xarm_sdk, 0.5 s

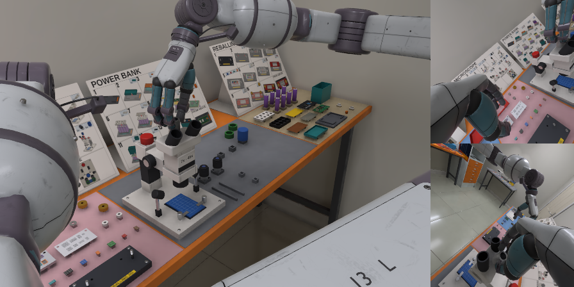R 719 128 263, 5 4 -100, -20 98 3, 21, tips 22 37 153, 30 82 154, 5 76 154. L 726 419 224, 0 0 -100, -94 33 0, 42, tips 21 -27 153, 30 -89 155, 6 -89 154. Base. Camera 129 645 608, 59 -66 -47, -75 -66 -2
right.set_servo_cartesian([719.0, 128.1, 263.1, 178.5, 3.1, -168.5])
right.set_gripper_position(151)
right.move_thumb(21.6, 37.4, 152.8)
right.move_index(29.5, 81.6, 154.0)
right.move_middle(5.4, 76.4, 154.4)
left.set_servo_cartesian([726.2, 419.2, 223.9, 179.9, 0.0, -109.3])
left.set_gripper_position(298)
left.move_thumb(21.1, -26.8, 153.0)
left.move_index(30.1, -88.9, 154.6)
left.move_middle(6.0, -88.9, 154.3)
base.move(0.0, 0.0, 0.0)

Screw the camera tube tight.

right.set_servo_cartesian([717.6, 129.5, 263.3, 177.5, 2.8, -206.2])
right.set_gripper_position(17)
right.move_thumb(23.9, 60.9, 145.1)
right.move_index(29.9, 66.1, 149.5)
right.move_middle(6.0, 68.9, 150.8)
left.set_servo_cartesian([725.6, 418.9, 224.5, 179.9, 0.0, -109.3])
left.set_gripper_position(300)
left.move_thumb(21.0, -27.0, 153.0)
base.move(-0.1, 0.0, 0.0)
